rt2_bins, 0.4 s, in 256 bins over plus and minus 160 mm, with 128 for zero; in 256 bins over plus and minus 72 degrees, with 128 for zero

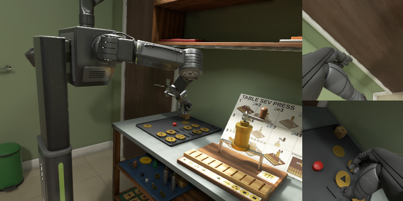R 579 -126 944, 1 1 -100, 98 21 1, 36, tips 12 15 105, 20 64 105, 6 64 106, -8 34 55, -18 33 50. L 294 609 1241, 31 14 -94, -85 -40 -34, 81, tips 13 10 103, 18 -89 104, 3 -90 105, -11 -90 102, -24 -88 86. Base. Camera -287 -917 1304, 60 76 -24, 79 -60 6

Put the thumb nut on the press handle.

0 133 165 103 127 129 137 141 128 128 128 128 128 128 128 128 128 128 128 128 128 128 128 128 128 128 128 128 128 0 128 128 128 128 128 128 128 128 128 128 128 128 128 128 128 128 128 128
